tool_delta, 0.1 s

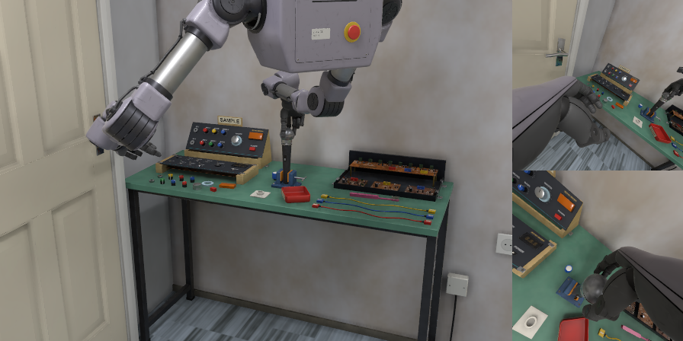R 110 538 2063, -10 97 -24, 36 26 90, 60, tips 15 9 125, 24 84 126, 5 85 126, -11 40 66, -27 38 60. L -317 485 1672, 73 57 37, 45 0 -89, 39, tips 15 -20 124, 23 -74 125, 5 -74 125, -11 -40 66, -27 -38 60. Base. Camera 744, 0 31 95, 100 1 0

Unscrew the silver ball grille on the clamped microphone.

R501500500500514555501t500500500i500500500m500499500r500500500l500500500 L500500500500500500499t500501500i500500500m500500500r500500499l500500500 B500500500
